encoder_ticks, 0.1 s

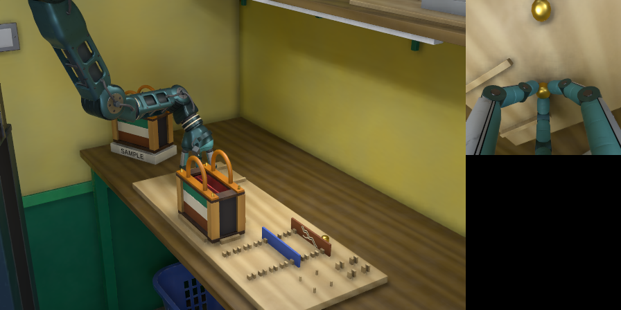R joints -44 17 67 -40 -79 -94, 417 230 41, 0 0 -100, -81 59 0, 15, tips 0 -16 152, 13 8 152, -13 8 152. Torso joints 795. Base. Camera 332 -1420 813, 10 91 -39, 99 -12 -1
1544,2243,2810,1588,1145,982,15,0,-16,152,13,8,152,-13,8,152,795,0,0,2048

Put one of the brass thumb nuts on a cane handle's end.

1544,2246,2792,1586,1157,992,0,0,-9,149,4,1,147,-3,2,147,819,0,0,2048
